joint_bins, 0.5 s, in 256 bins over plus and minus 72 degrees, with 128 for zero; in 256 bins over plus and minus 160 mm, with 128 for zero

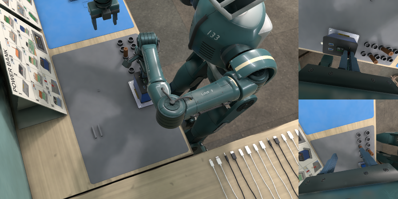R joints 125 55 -122 114 -73 81 -38, 411 -251 184, -1 0 -100, -100 0 1, 70. L joints 94 11 -97 112 -89 83 -79, 323 -29 109, 1 0 -100, 0 -100 0, 7. Torso joints 411. Base. Camera 662 723 1432, -21 -42 -88, -93 35 6

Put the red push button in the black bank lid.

128 128 128 128 128 128 128 163 128 128 128 128 128 128 128 64 128 128 128 128
